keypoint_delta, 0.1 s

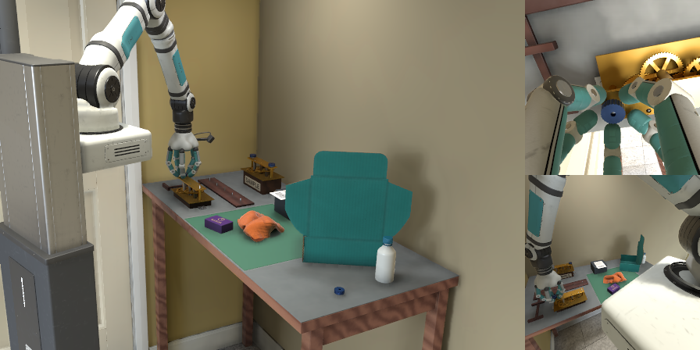R -265 581 1923, 0 100 0, -57 0 -82, 32, tips 0 -24 146, 23 -7 147, 14 19 146, -14 19 146, -23 -7 147. Camera 663, 1 29 96, 100 -2 0

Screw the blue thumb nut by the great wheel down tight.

R500500500499500506500500495t500500500i500500500m500500500r501499500l500500500
